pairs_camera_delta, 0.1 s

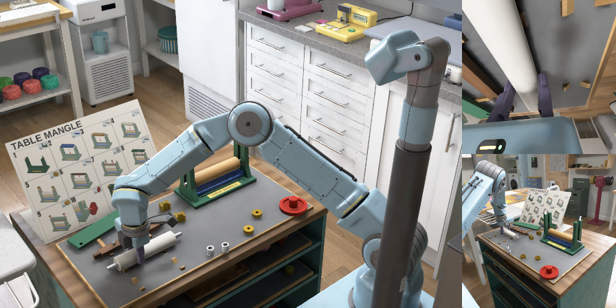R -228 259 1437, 2 85 52, 61 40 -68, 37. Base. Camera 1005, -2 -85 -52

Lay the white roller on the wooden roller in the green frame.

position x=+6 y=-20 z=-4 rotation rx=+0.0 ry=+0.1 rz=-0.1 grip=-37
